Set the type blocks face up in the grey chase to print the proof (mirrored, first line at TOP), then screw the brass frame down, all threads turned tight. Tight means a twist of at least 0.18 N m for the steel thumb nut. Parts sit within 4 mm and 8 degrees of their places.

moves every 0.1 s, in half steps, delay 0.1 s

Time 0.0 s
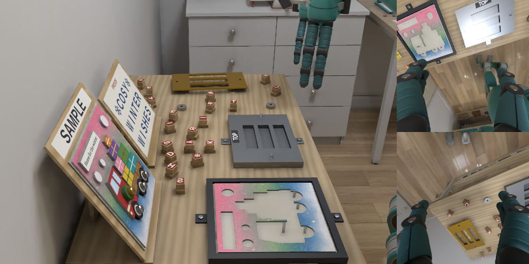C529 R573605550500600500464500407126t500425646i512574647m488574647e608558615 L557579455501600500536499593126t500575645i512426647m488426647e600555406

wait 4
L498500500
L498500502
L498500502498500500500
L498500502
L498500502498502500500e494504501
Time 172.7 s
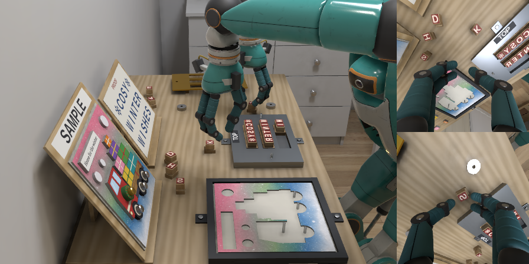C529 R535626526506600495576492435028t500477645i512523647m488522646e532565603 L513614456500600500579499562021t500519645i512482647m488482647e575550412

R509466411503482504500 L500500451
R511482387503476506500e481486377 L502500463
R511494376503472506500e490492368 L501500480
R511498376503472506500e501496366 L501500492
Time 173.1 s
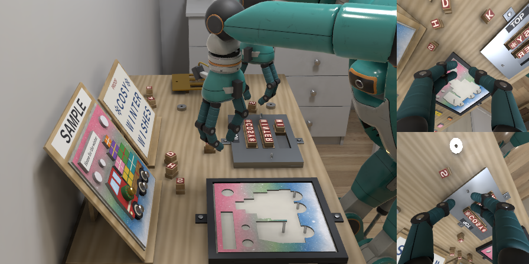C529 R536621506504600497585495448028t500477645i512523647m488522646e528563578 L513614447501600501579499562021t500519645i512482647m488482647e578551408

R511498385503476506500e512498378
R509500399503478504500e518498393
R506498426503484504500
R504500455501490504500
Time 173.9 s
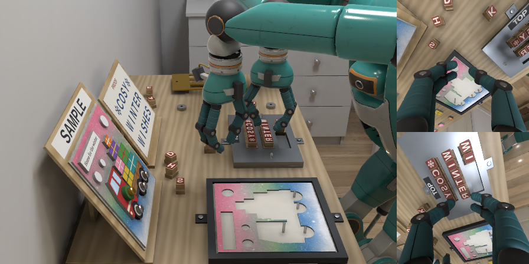C529 R539620478500600501594500467028t500477645i512523647m488522646e533562552 L513614446500600500579499562021t500519645i512482647m488482647e578551408

hold
hold
R501518496t500501500i500498500
R505534493t500508498i500493498m500495499
R505540493500500502500t500503500i500496500m500498501
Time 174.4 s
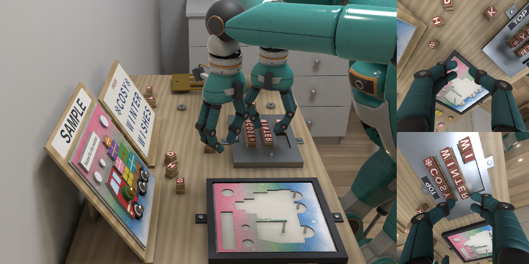C529 R539625477500600501594500467022t500481645i512519646m488520646e533564551 L513614446500600500579499562021t500519645i512482647m488482647e578551408

R503538493t500506498i500494498m500496499
R503530495t500514495i500488497m500489497
R500520500t500499501i500501501m500499501
R500510500m500502501
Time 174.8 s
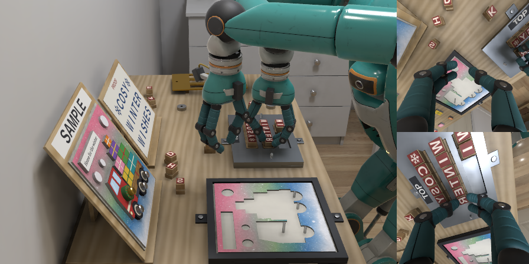C529 R540630476499600501594501467011t500486643i512514645m488514645e533567550 L513614446500600500579499562021t500519645i512482647m488482647e578551408

Rt500493503i500505502m500505502
Rt500496501i500503500
Rt500496501i500501500
Rt500501501i500496500m500497500
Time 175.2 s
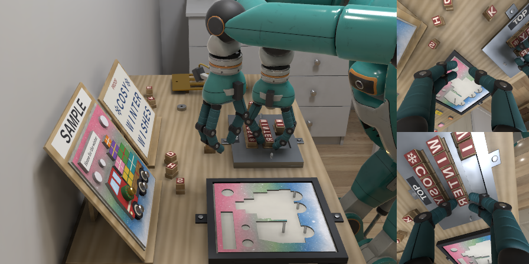C529 R540631476499600501594501467021t500481645i512519647m488518647e533568550 L513614446500600500579499562021t500519645i512482647m488482647e578551408

R496502501t500506498i500494498m500496498
R496500501t500514494i500488496m500489496
R498492500t500521490i500484493m500484494
R500482500t500513495i500488496m500492498
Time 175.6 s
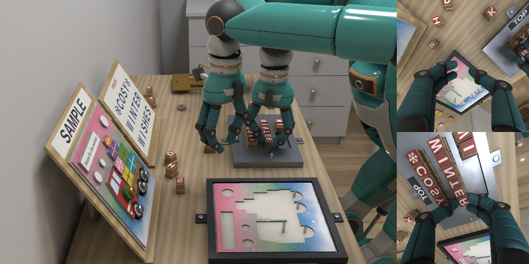C529 R539630476499600501594501467007t500488643i512517646m488507643e533568550 L513614446501600500579499562021t500519645i512482647m488482647e578551408

R500478500t500506498i500489496m500499500
R500478500t500502500i500492498m500505503
R500480500t500501500i500493498m500506502
R500480500t500501500i500494498
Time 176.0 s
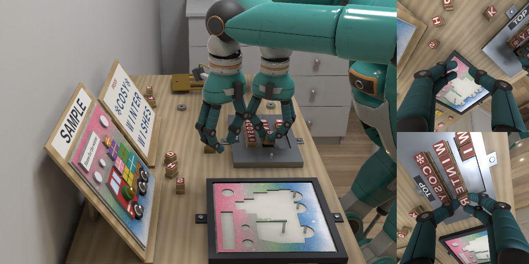C529 R540625476499600501594501467011t500486645i512517647m488511645e533565550 L513614446500600500579499562021t500519645i512482647m488482647e578551408

R500480500t500499500i500496499m500504501
R500484500m500503501
R500492500i500496499
Rt500502499i500495498m500500501
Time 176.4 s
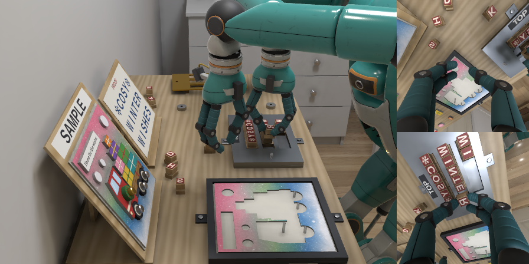C529 R539622476499600501594501467014t500484645i512516647m488514646e533564550 L513614446500600500579499562021t500519645i512482647m488482647e578551408

Rt500504499m500499500
hold
Ri500496499
Rt500503499
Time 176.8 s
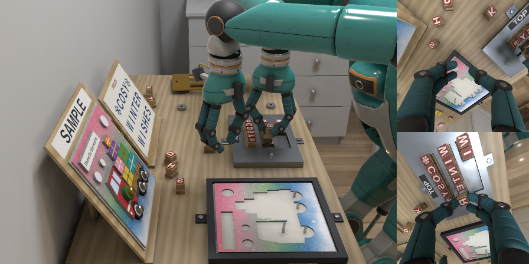C529 R539622476499600501594501467013t500484645i512516646m488513646e533564550 L513614446500600500579499562021t500519645i512482647m488482647e578551408

hold
Rt500502500
R498498502t500501500i500496499m500501500e501490504
R493484505500502500500
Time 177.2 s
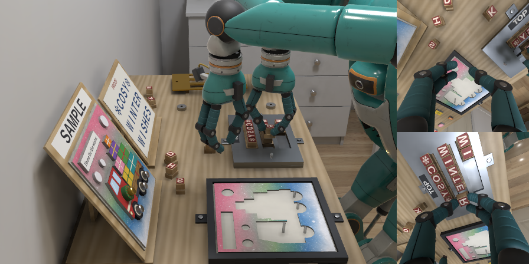C529 R539622476499600501594501467014t500484646i512516647m488513646e533563550 L513614446500600500579499562021t500519645i512482647m488482647e578551408

R484468511500506500500t500503499m500500499
R456472526500514498500m500499500
R426482543498522498500
R408492556498528498500
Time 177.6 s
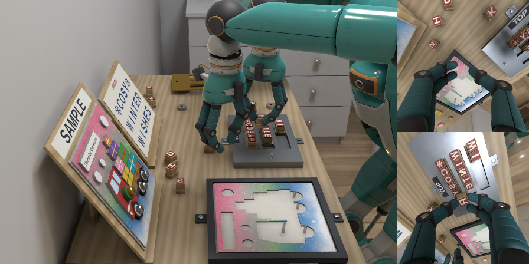C529 R528617483500600500589500455013t500484645i512516647m488513646e531561556 L513614446500600500579499562021t500519645i512482647m488482647e578551408

R399498562498532498500
R399506562498530498500e488508551
R406516557498528500500t500502499m500501500e491510540
R437538537500520500500i500497499e494520521
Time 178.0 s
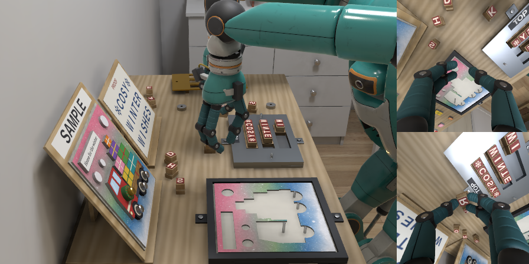C529 R507619496501600498577498437013t500484645i512516647m488513646e529563567 L513614446500600500579499562021t500519645i512482647m488482647e578551408

R470556517500510500500t500501499e496526511
R490548504t500502500i500496499
R498536502
R502518500t500503499
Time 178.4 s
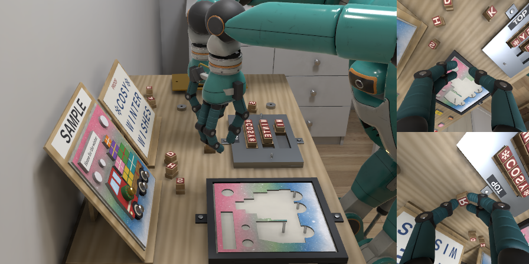C529 R505629497501600498576498435014t500484646i512516647m488514646e528568569 L513614446500600500579499562021t500519645i512482647m488482647e578551408

Rm500499500
hold
hold
hold
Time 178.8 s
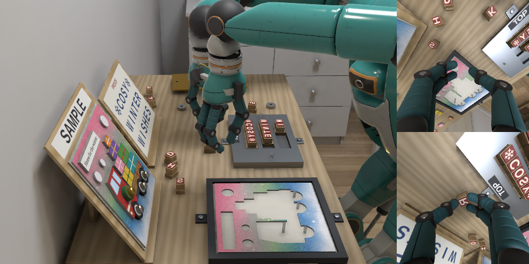C529 R505629497501600498576498435013t500484645i512516647m488513646e528568569 L513614446500600500579499562021t500519645i512482647m488482647e578551408

R500508500500500498500t500502500
R500518500m500501500
R500518500500500498500
R498512500i500497499
Rt500502499
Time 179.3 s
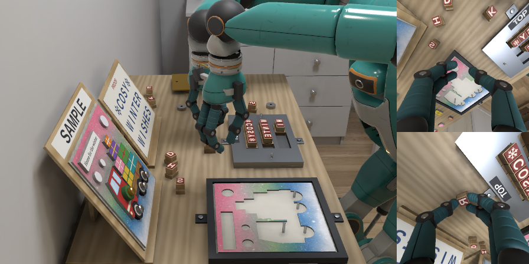C529 R505632497502600498576497435014t500484646i512516647m488514646e528570569 L513614446500600500579499562021t500519645i512482647m488482647e578551408

R500502500t500501499
Rm500501500
Ri500498500
hold
